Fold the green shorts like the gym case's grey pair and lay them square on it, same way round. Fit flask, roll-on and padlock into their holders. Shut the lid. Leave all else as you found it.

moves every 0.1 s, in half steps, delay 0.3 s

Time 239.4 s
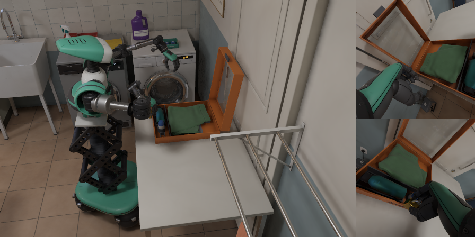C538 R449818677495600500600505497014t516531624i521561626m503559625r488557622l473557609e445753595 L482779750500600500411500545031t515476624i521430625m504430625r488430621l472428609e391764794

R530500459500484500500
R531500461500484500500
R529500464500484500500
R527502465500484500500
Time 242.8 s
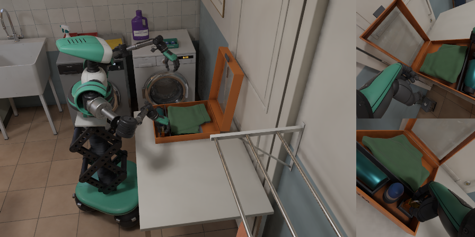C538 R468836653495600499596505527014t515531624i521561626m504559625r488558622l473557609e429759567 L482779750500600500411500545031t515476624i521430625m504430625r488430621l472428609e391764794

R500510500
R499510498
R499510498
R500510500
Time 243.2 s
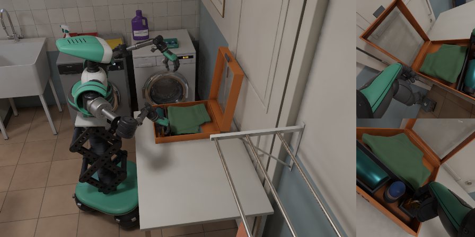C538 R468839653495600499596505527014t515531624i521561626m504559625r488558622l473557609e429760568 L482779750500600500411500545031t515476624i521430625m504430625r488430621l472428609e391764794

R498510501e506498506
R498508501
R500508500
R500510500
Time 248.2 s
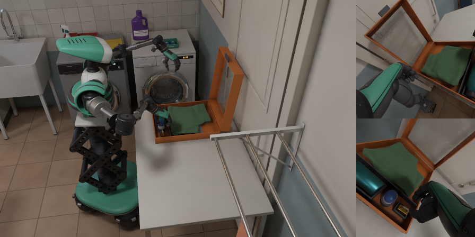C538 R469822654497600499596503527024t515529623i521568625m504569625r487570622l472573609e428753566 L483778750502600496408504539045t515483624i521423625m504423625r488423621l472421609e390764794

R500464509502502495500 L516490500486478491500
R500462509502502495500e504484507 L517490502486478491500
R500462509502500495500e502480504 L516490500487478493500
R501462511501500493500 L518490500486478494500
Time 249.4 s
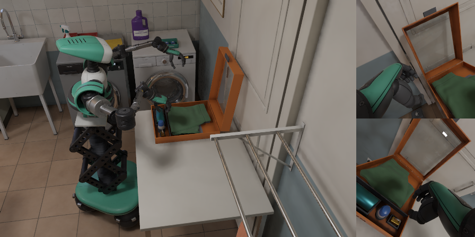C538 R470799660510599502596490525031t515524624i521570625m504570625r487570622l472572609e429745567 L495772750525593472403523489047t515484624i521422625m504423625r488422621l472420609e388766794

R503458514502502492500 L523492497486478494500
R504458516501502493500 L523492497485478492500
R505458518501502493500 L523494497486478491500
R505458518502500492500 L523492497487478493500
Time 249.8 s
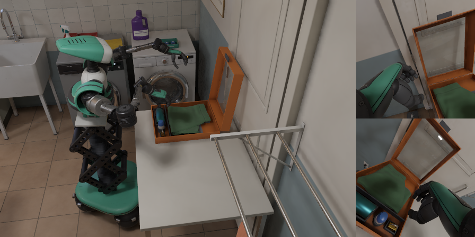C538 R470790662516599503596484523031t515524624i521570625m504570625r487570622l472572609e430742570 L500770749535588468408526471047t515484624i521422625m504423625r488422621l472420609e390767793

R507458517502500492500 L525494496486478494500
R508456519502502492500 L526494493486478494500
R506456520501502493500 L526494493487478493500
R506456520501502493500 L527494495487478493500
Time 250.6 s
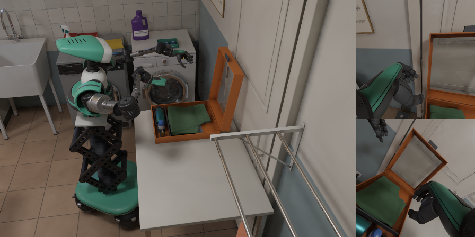C538 R473772670526596504594473521031t515524624i521570625m504570625r487570622l472572609e434735577 L512767747554577465425525439047t515484624i521422625m504423625r488422621l472420609e399773787

R509452520502502492500e505480522 L528500494486480494500
R507454521502500492500 L531500495487478493500
R508452523502500490500 L531500495486478491500
R510452522502502490500 L530500493486478491500
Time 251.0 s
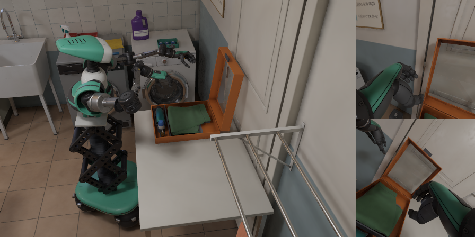C538 R475762674532595505593468519031t515524624i521570625m504570625r487570622l472572609e435730581 L518766746563570467437522425047t515484624i521422625m504423625r488422621l472420609e405775783

R510450522502504490500 L531502495486478494500
R511448524503502489500 L534502495486478494500
R511448524503502489500 L536500495487478493500
R513450525502502490500e498474526 L535500493487478493500
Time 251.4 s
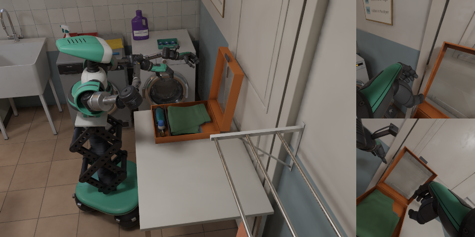C538 R477753679538592506591462518031t515524624i521570625m504570625r487570622l472572609e436726586 L525766745572563471451517415047t515484624i521422625m504423625r488422621l472420609e411777777

R513448525502502490500 L536502492486478491500
R511446526503502489500 L537502494485478492500
R511446526503502489500 L536500495486478494500
R511456521502502490500 L531498495488482495500
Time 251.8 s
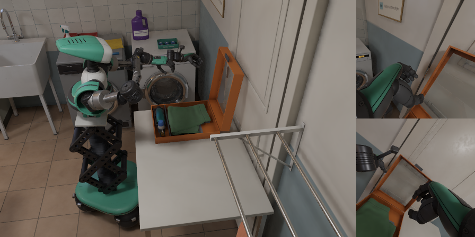C538 R480742684544589507588455515031t515524624i521570625m504570625r487570622l472572609e436721591 L532766744579557477466509407047t515484624i521422625m504423625r488422621l472420609e418778769

R508468516501502493500 L523500497493486495500
R505482509 L512500498
hold
L500498500
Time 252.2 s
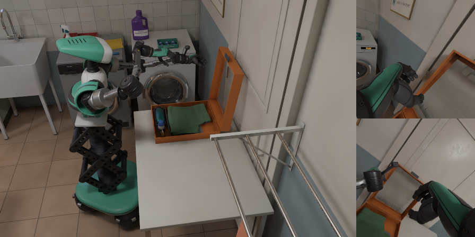C538 R483731689551586508585449513031t515524624i521570625m504570625r487570622l472572609e436717597 L540766743584551483480501402047t515484624i521422625m504423625r488422621l472420609e424777760

hold
hold
L508502502t500497500i500503500m500502500r500503500l500504500
L517504502t500495500i500505500m500505500r500505500l500506500e506488494
L527508504i500505500r500505500l500506500
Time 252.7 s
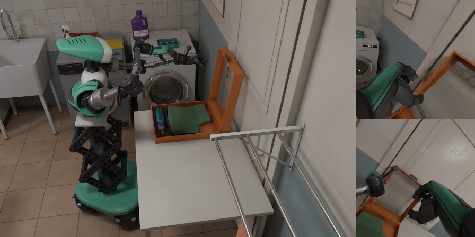C538 R483729690552585507584447513031t515524624i521570625m504570625r487570622l472572609e436716599 L542766743585550485483500401047t515484624i521422625m504423625r488422621l472420609e425777757

L534510504t500496500i500505500m500505500r500505500l500504500
L537510505t500497500
L537510505499498498500t500501500i500501500m499500500
L538510507t500489498i500506499m500502499
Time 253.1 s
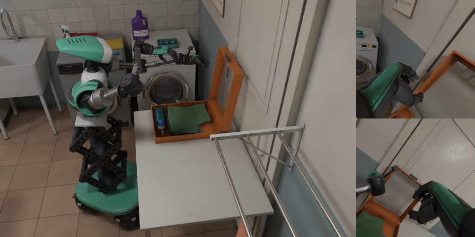C538 R483729690552585507584447513031t515524624i521570625m504570625r487570622l472572609e436716599 L545767743585550485483500401038t515480624i521427625m504427625r488426621l472426609e426775756

R498498501 L538510507t500499500i500501500m500501500
L537510505t500493499i500504499m500502500
L535510506t500503501i500497500m500500501
L530508505
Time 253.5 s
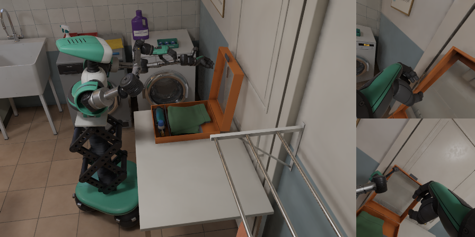C538 R483729690552585507584447513031t515524624i521570625m504570625r487570622l472572609e436716599 L553769745586550486484500401031t515476624i521431625m504429625r488429621l472427609e430772750

L522506504i500497501
L512502501
hold
hold
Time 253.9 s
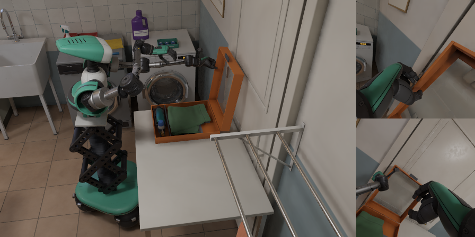C538 R483729690552585507584447513031t515524624i521570625m504570625r487570622l472572609e436716599 L560772746586550486484500401029t515474624i521431625m504430625r488429621l472428609e433767743

hold
Lt500496500i500506500m500506500r500505500l500505500
hold
Li500506500m500506500r500505500l500505500
Lt500497501i500506500m500506500r500505500l500505500
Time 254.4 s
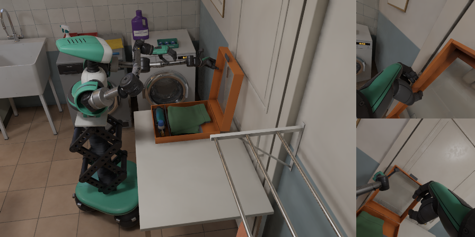C538 R483729690552585507584447513031t515524624i521570625m504570625r487570622l472572609e436716599 L562772746586550486484500401031t515476624i521430626m504430626r488429621l472428609e434765741

Lt500497501i500506500m500506500r500505500l500505500
Lt500496500i500506500m500506500r500505500l500505500
Lt500494500i500502500m500506500r500505500l501505500
Lt500494499m500506499r500505500l501505500
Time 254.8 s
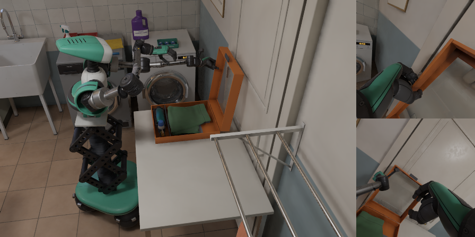C538 R483729690552585507584448513031t515524624i521570625m504570625r487570622l472572609e436716599 L562772746586550486484500401019t515471624i521437626m504438626r488436622l472434609e434765741

Lt500494499i500500499m500501499r500505500l500505500
Lt499495500r500505500l500504500
Lr500505500l500504500
Lt500496500l500504500
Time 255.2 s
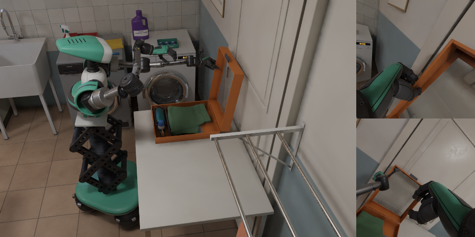C538 R483729691552585507584447513031t515524624i521570625m504570625r487570622l472572609e436716599 L562772746586550486484500401008t516465625i521441626m504444626r488442622l473441609e434765741

Lt501496498i500503499m500502499r500501500l500501500
Lt501489495i500507498m500505498r500501499
Lt502481492i499510496m500507497r500502499
Lt502480492i499511496r500503498
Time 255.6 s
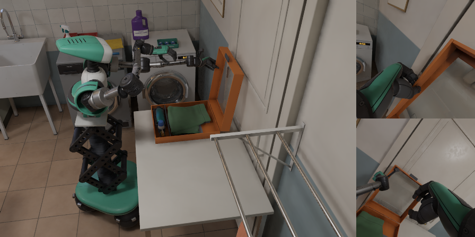C538 R483729690552585507584447513031t515524624i521570625m504570625r487570622l472572609e436716599 L562772746586550486484500401005t515461625i521440625m504443626r487447622l472446609e434765741

Lr501504498
Li500510497
Lr501503499
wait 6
L492496498
L485496497499500498500
L478494496500500496500
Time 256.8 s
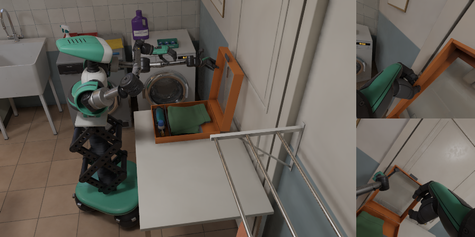C538 R483729691552585507584448513031t515524624i521570625m504570625r487570622l472572609e436716599 L562772746586550486484500401002t515460624i521442625m504444625r488447622l472446609e434765741

L470494495501500493500
L468494495501500493500t501482493i499510496m501507497r500504498
L468494495501502493500e482524539
L469496494501502493500
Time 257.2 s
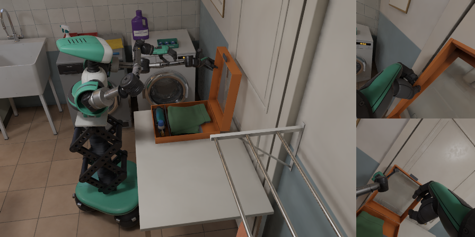C538 R484729691552585507584448513031t515524624i521570625m504570625r487570622l472572609e436716599 L559772746587548487484501401002t516460624i522442625m504444625r488447622l472446609e433768744

L469496494
L469496494500500496500
L469498494501500493500
L469498494501500493500
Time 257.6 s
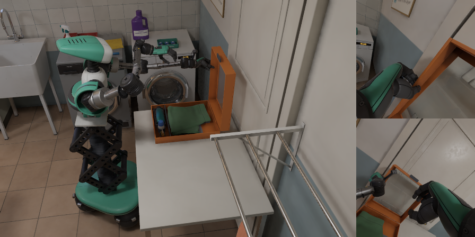C538 R484729691552585507584448513031t515524624i521570625m504570625r487570622l472572609e436716599 L553771745589543487484502401002t515460624i521442625m504444626r487448621l472446609e429774751

L468498495499502494500
L469498494500502496500
L469498494502500495500
L469500494501500493500
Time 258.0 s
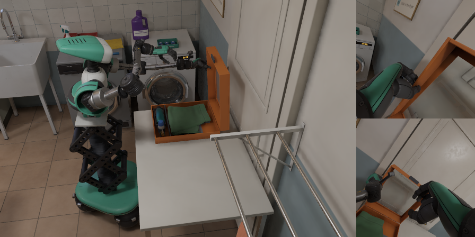C538 R483729691552585507584448513031t515524624i521570625m504570625r487570622l472572609e436716599 L547771744591539487485504401002t515460624i521442625m504444626r487447621l472446609e425779756

L469500494501500493500
L468500492501500493500
L468502492502502495500e480510522
L468502492500502496500
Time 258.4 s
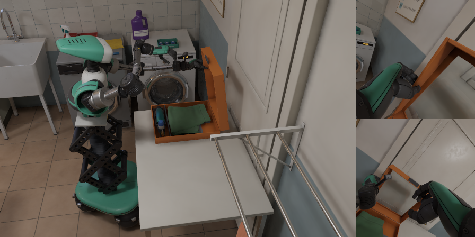C538 R484729691552585507584448513031t515524624i521570625m504570625r487570622l472572609e436716599 L541771743593535487485505401002t515460624i521442625m504444626r487447621l472446609e421783760

L469502494499500494500
L469504494501500493500
L469504494502502495500
L469504494502502495500
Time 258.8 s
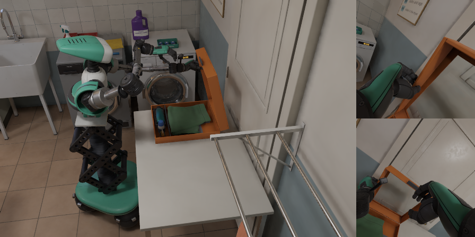C538 R483729691552585507584448513031t515524624i521570625m504570625r487570622l472572609e436716599 L535772742594531488485506401002t515460624i521442625m504444626r487447621l472446609e417785764

L471504493501500493500
L471504493501500493500
L471506493500500496500
L471506493500502496500e482506517
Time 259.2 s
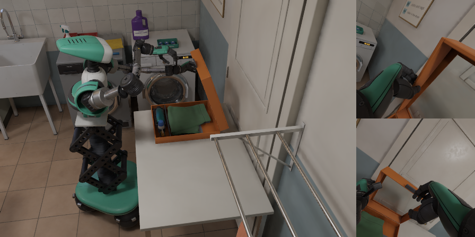C538 R484729691552585507584448513031t515524624i521570625m504570625r487570622l472572609e436716599 L530773742596526488485508401002t515460624i521442625m504444626r487448621l472446609e413789767

L471506493501502493500e482506517
L471508493501500493500e480508513
L471508493502500495500
L471508493502500495500
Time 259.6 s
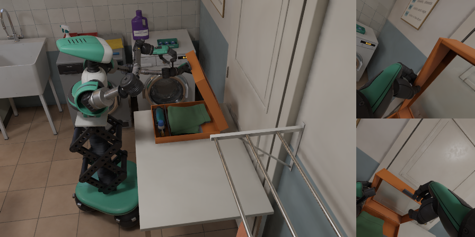C538 R484729691552585507584448513031t515524624i521570625m504570625r487570622l472572609e436716599 L524775741597522488485509401002t514460624i521442625m504444626r487447621l472446609e409791769

L471508493501502493500
L476508493
L483504493501502497500
L490500494
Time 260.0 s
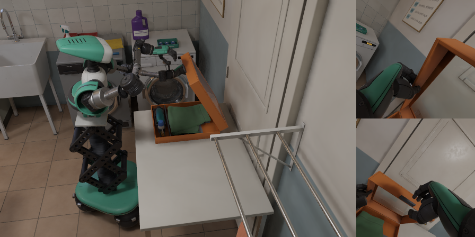C538 R483729691552585507584448513031t515524624i521570625m504570625r487570622l472572609e436716599 L519777740598518489487511401002t514460624i521442625m504444626r487447621l472446609e405793771

L495498496
L498496496500500500500
hold
hold
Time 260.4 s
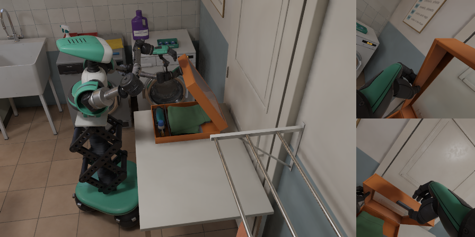C538 R483729691552585507584448513031t515524624i521570625m504570625r487570622l472572609e436716599 L516779740598515488486511402002t514460624i521442625m504444626r487447621l472446609e402794772

hold
Lt503481492i499509497m500507496r501504498
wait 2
R499498498
R504498498 L504496498 B498500500
R506500499 L508496498 B496500500
R508500498 L512496498 B494500500
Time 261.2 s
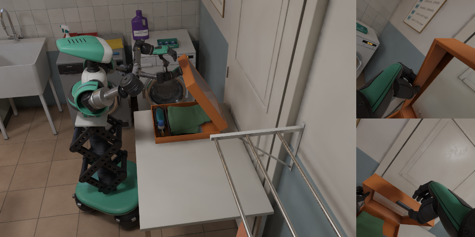C538 R483729691552585507584448513031t515524624i521570625m504570625r487570622l472572609e436716599 L516779740598515488487511402002t514460624i521442625m504444625r487447621l472446609e402795772

R513498500 L515496499 B492500500
R518498500 L520496499 B490500500
R521498500 L522496499 B488500500
R523498501e501500502 L527496499 B487500500
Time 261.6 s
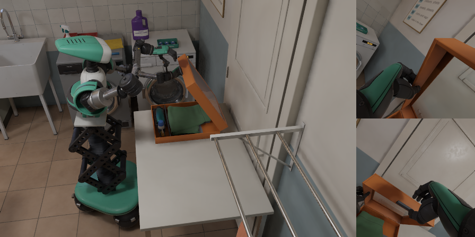C538 R484729691552585507584448513031t515524624i521570625m504570625r487570622l472572609e435716599 L516779740598515488487511402002t514460624i520442625m504444625r487448621l472446609e402795772

R528498501e502502504 L530496500 B486500500
R528498501e502502504 L530496502e519490490 B485500500
R530500502 L532496501e521490489 B484500500
R532498501 L534496500e520490487 B484500500
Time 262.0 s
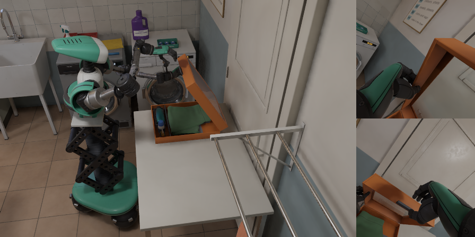C538 R484729691552585507584448513031t515524624i521570625m504570625r487570622l472572609e431717599 L516779740598515488487511402002t514460624i520442625m504444625r487448621l472446609e399794769

R532498501 L534496500 B483500500
R532498501 L535496502 B483500500
R530500502 L532496501t504481492 B484500500
R528498501 L532496501 B485500500
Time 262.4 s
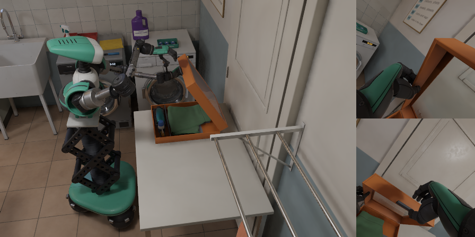C538 R484729691552585507584448513031t515524624i521570625m504570625r487570622l472572609e425718600 L516779740598515488487511402002t514460624i520442625m504444625r487448621l472446609e397793766

R530500502 L532496501 B485500500
R528500501 L528498501 B486500500
R523500501 L525498500 B488500500
R519498501 L521498500 B489500500
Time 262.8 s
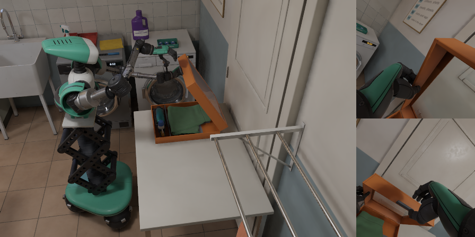C538 R484729691552585507584448513031t515524624i521570625m504570625r487570622l472572609e420719601 L516779740598515488486511402002t515460624i520442625m504444625r487448621l472446609e394791761

R518498500 L518498500 B491500500
R513498500 L513498500 B493500500
R509498500 L508498498 B495500500
R504500500 L506498499 B496500500
